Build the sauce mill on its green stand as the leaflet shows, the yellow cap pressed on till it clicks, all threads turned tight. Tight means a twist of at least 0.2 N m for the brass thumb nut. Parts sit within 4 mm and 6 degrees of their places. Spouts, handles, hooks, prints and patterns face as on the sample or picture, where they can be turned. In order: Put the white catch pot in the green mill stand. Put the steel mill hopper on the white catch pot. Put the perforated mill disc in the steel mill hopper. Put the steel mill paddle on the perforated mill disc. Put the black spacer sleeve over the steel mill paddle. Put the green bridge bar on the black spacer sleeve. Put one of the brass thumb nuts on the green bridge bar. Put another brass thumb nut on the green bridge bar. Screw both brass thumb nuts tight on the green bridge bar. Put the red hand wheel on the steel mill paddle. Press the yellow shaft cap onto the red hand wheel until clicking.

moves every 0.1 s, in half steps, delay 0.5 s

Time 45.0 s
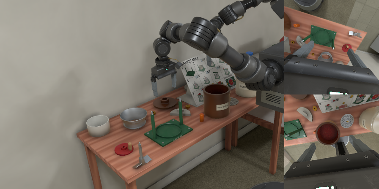C525 R589648647500600500577500564110e657559649 L511649569500600500423500436110e546570517

hold
R500496500 L500496500
R500486500e500486500 L500486500e500486500
R502472501e500470500 L500470500e500470500
R502456501e500456500 L502456501e500458500
R503446500e503452500 L503446500e503452500
R501442498e504452498 L503444500e504450501
R500450500e501454498 L500450500e504452501
R500456500e500456500 L500456500e500456500
R500458500e500456500 L500456500e500456500
R500458500e500456500 L500458500e500458500
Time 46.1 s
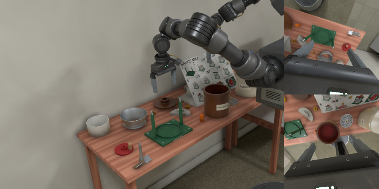C525 R589643647500600500577500564110e657554648 L511644569500600500423500436110e546565517

R500456500e500456500 L500456500e500456500
R502456501e500456500 L502456501e500456500
R502456501e500456500 L502456501e500456500
R500458500e500456500 L500456500e500456500
R500458500e499456502 L500456500e498456499
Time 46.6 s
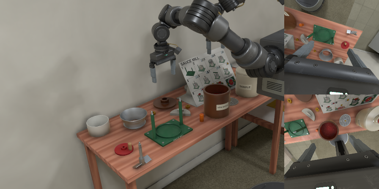C525 R589631647500600500577500564110e657542648 L511632569500600500423500436110e546553517

R500464500e498458503 L500464500e496460499
R500474500e496466505 L500474500e494468498
hold
hold
hold
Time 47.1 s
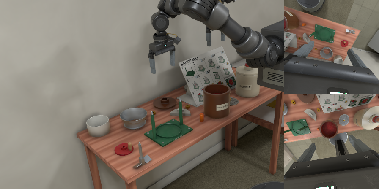C525 R589619647500600500577500564110e657531648 L511620569500600500423500436110e546541517

L502498501
hold
hold
Re500502507
Re497508520
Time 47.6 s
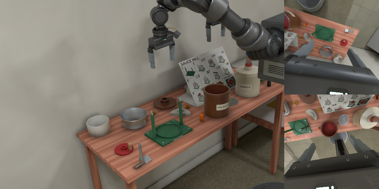C525 R589614647500600500577500564110e656525649 L511615569500600500423500436110e546535517

R500498500e494514531
Re491518531
Re490522530
hold
hold
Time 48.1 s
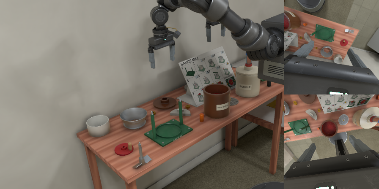C525 R589614647500600500577500564110e656525649 L512614569500600500423500436110e546535517

hold
hold
hold
hold
B502500500
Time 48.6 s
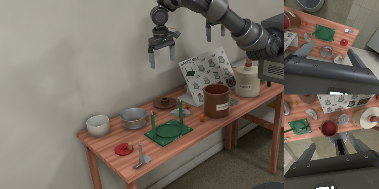C525 R589614647500600500577500564110e655529656 L511614569500600500423500436110e546535517

B509500499
B522500497
B537500496
B550500494
B558500493
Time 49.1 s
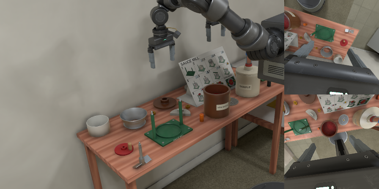C525 R589614647500600500577500564110e654529656 L511614569500600500423500436110e546535517

B562499492
B563499493
B560500494
B554500496
B543500495
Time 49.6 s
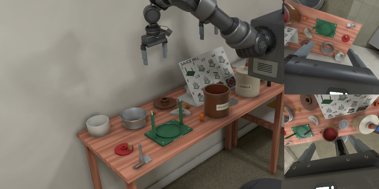C525 R580613660500600500578500563110e647529666 L501614584500600501422500437110e536535529

B530500496
B516500498
hold
hold
hold
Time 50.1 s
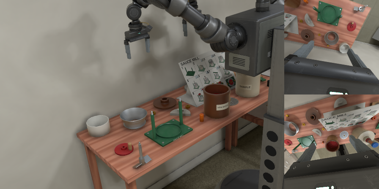C525 R562614688500600500579500561110e629529692 L482614613500600500421500439110e516535557

hold
hold
hold
hold
hold
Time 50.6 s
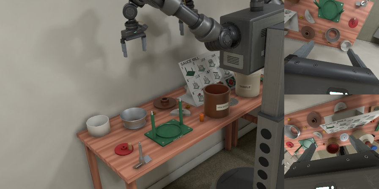C525 R559613692500600500580500560110e625529698 L479614617500600500420500440110e510535564

hold
hold
hold
hold
L498500496
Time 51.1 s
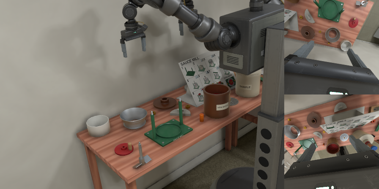C525 R559614693500600500580500560110e625529698 L478615618500600500420500440110e510535564

L501500488503500500500
L501500483504498498500
L499500479506498499500e505506474
L497504475507498498500e509506469
L498506473507498498500e508510463
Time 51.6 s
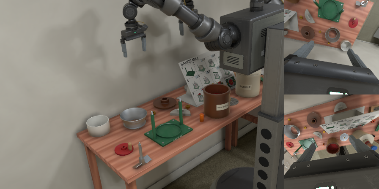C525 R559614692500600500580500560110e625529698 L478614618500600500420500439110e510535564

L500506470508498496500e506514459
L501508468510498497500e506518452
L503514467511498496500e507524448
L504518465512498494500e507530445
L507522468515500494500e507534445
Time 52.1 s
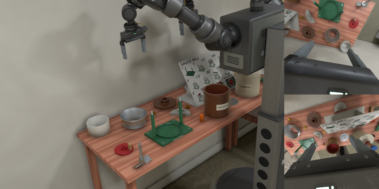C525 R559614692500600500580500560110e625529698 L478615614501600504421503439110e511537558

L509526472516502492500e506540442
L514532478517504491500e504548445
L518536483517504491500e503552447
L520538490520506490500e502558448
L524542498523510490500
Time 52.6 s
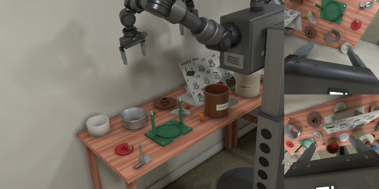C525 R559614692500600500580500560110e625529698 L478618605505599514423513438110e513542546

L530544507523512490500
L534544518523514490500e491572468
L537542531523516490500e487574478
L543542543526520489500e482578487
L546538552526524489500e478578493
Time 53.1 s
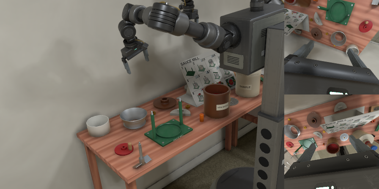C525 R559613692500600500580500560110e625529698 L482627600514594530422529445110e514555532

L548532559526528492500e474576505
L553528566525530494500e469574514
L557520571525532497500e468570526
L560512573525532497500e467560533
L561508572521534499500e464546541
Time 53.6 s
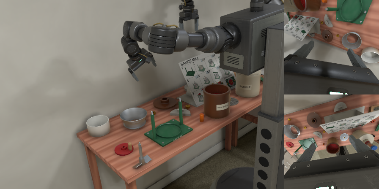C525 R559614692500600500580500560110e625529698 L491638607528584546419547465110e511574524

L560504566517532501500e464536548
L559504558512532501500e466532552
Re498500499 L552502547508528503500e467518553
L547502538502526507500e470504553
L541502529497524510500e472492554
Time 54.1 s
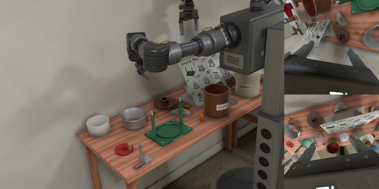C525 R559613692500600500580500560110e625529698 L504644622544572553416554496110e504592529

L534504521493522512500e473486555
L525504514489518514500e475474549
L517502508489516517500e484468548
L509500502487516520500e484462548
L505498496487514520500e487458540
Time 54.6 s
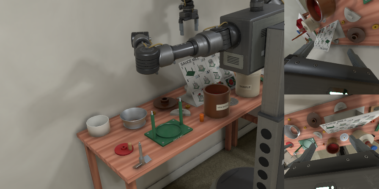C525 R559614692500600500580500560110e625529698 L519645637556570545417551525110e495598541

L498498493486512522500e491452538
L493496490487510523500e497448533
L488494486486510525500e498446529
L482490484487508523500e503444522
L479488481487506523500e507444520
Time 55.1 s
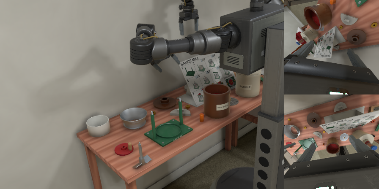C525 R559614692500600500580500560110e625529698 L523646639552579531416543533110e489591554

L476486479489504524500e511446516
L474486478489502524500e512448511
L474484478489500522500e513450510
L474484478490500520500e515452507
L473484477490500520500e515456504
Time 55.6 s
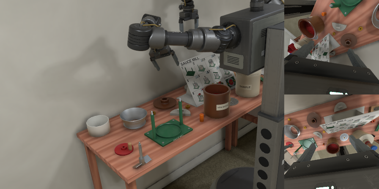C525 R559614692500600500580500560110e625529698 L520644636535592516411528537110e489578562

L474484478491498518500e516460499
L477482477492498517500e516462499
L480484480495498514500e515468497
L483486482496498512500e514472498
L485488486496498509500e511478498
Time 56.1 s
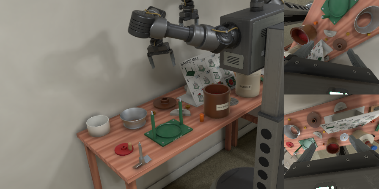C525 R559614692500600500580500560110e625529698 L514640630517598507408513536110e492565565

L488488489496498509500e510482500
L492492491e508486499
L495494494499500504500
L497496498499500502500
hold
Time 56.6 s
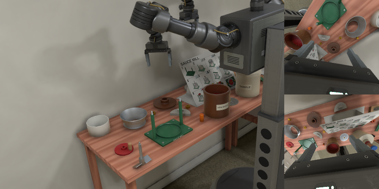C525 R559613692500600500580500560110e625529698 L509637625505600502406504534110e496557564

L500500500
hold
hold
L494508498500500500460
L481516495500500500460
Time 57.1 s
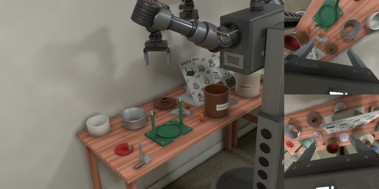C525 R559613692500600500580500560110e625529698 L506635623500600500406500533110e497554564

L460532493500500500460
L442546491502500501460
L427562487500500500460
L417568484500500500468
L412572483
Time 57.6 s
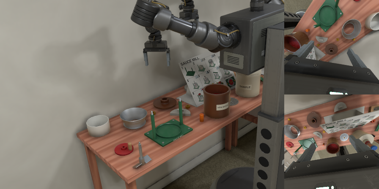C525 R559614692500600500580500560110e625529698 L506635623500600500406500533110e497554564

L409574484500500503500
L409572484e483556499
L409572484500502503500e482558507
L409574484e483558512
L408574485e484554518
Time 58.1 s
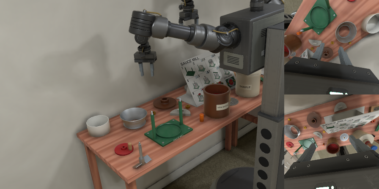C525 R559614692500600500580500560110e625529698 L489649620501600500406501533044e493564562

L409574484e485552523
L410570487e485550533
L410572487e485552539
L410574487e486558552
L410574487e486560562
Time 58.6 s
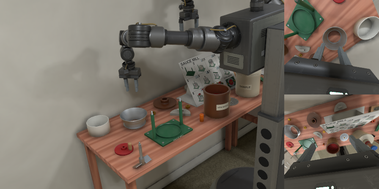C525 R559614692500600500580500560110e625529698 L466668616501600500406501534044e489578563

L411572488500502503500e489564577
L423568489e494566584
L438562493e501572588
L462546497502500501500e506558565
L483532502e505534536
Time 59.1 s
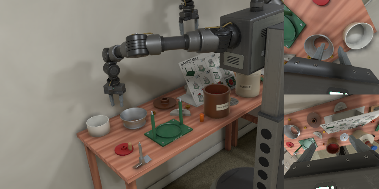C525 R559614692500600500580500560110e625529698 L443687612500600500406501534044e485591573

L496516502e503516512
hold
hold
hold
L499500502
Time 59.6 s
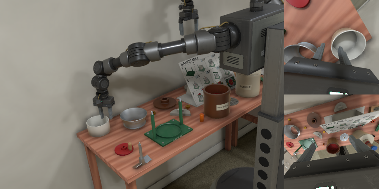C525 R559614693500600500580500560110e625529698 L428702609500600500406500534044e484608593

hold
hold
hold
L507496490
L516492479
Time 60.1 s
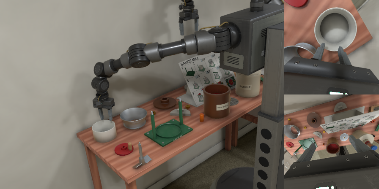C525 R559614692500600500580500560110e625529698 L427703609500600500406500534044e484610594

L529484459
L540480445
L546486437
L545498441500502500500
L529514462
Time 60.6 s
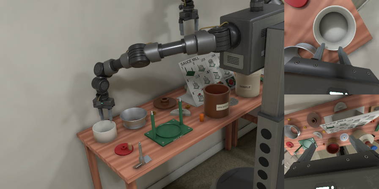C525 R559614692500600500580500560110e625529698 L428703609500600500406500535044e484609593

L512522487
L502518501
hold
hold
hold
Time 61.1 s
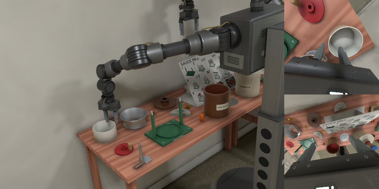C525 R559613692500600500580500560110e625529698 L438701595499600500406499535044e485603569

hold
hold
hold
hold
hold
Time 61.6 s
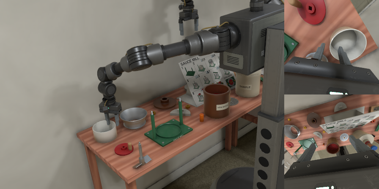C525 R559614692500600500580500560110e625529698 L438704594500600500406500535044e486604567

hold
L502498501
hold
hold
hold
L501508498
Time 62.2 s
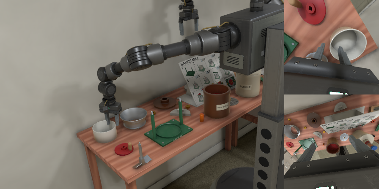C525 R559614692500600500580500560110e625529698 L438704594500600500406500535044e486604567

L504520495498500499500
L505536496
L505546496
L502538497500498500500
L501526498
hold
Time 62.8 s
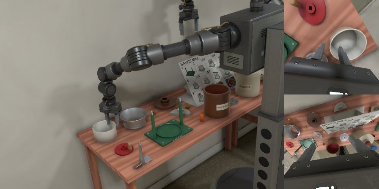C525 R559614692500600500580500560110e625529698 L438704594499600500406499535044e486604567

L502504501
hold
L500500500500500500460
L500498500500500500460
L500498500500500500460
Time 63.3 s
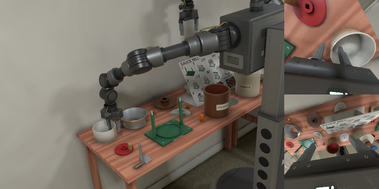C525 R559614692500600500580500560110e625529698 L439713593500600499406500534044e486609570

hold
L501500498
hold
hold
hold
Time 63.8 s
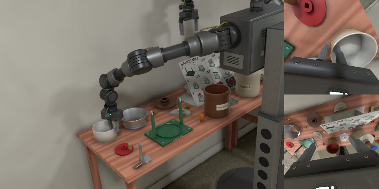C525 R559614692500600500580500560110e625529698 L439714594500600499406500535026e486610571

hold
L500490500
L500478500
L499454502502502501500
L503434502e502458471
L511410508502502501500e501448466
L523400515500502500500
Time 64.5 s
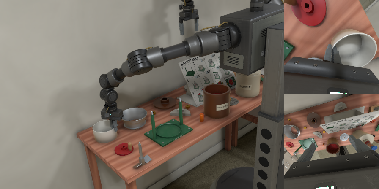C525 R559614692500600500580500560110e625529698 L439713594500600500406500535004e486609570

L539402527500504500500
L553412540
L565426547500504500500
L571436552
L576440555502504501500e505474494
